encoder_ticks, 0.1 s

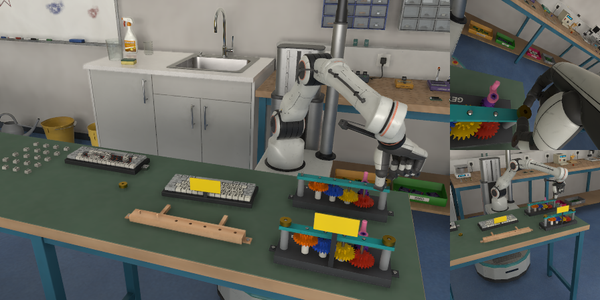R joints -30 34 64 -14 131 -169, 478 366 949, -5 1 -100, -89 46 5, 10, tips 25 44 154, 26 86 156, 9 63 89, -15 61 79, -31 59 72. Torso joints 361. Base. Camera 1560 249 1513, -86 -30 -41, -32 95 0
1709,2435,2776,1885,3539,129,10,25,44,154,26,86,156,9,63,89,-15,61,79,-31,59,72,361,0,0,2048

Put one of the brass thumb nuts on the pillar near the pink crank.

1709,2435,2783,1891,3529,131,0,26,53,151,27,77,152,9,64,89,-14,60,80,-30,59,72,361,0,0,2048
